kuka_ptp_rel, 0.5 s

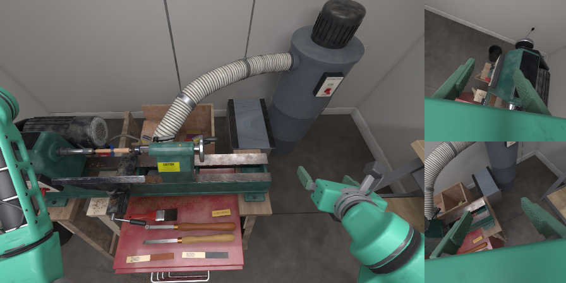R joints 3 -26 31 128 139 104 -23, 453 -296 1161, 72 -19 -67, -26 -97 0, 104. L joints 18 19 37 68 83 135 7, 497 570 1201, -7 71 -71, 99 11 0, 80. Torso joints 575. Base. Camera 270 -2 1625, 54 -2 -84, -3 -100 0

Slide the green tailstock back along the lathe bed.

R: PTP_REL {A1 0.11, A2 0.01, A3 0.03, A4 -0.01, A5 0.05, A6 0.02, A7 -0.12}
L: PTP_REL {A1 -0.05, A2 -0.08, A3 0.04, A4 0.01, A5 -0.03, A6 0.07, A7 0.00}
SET_base({forward 2.2, left -24.9, turn_left -0.85})
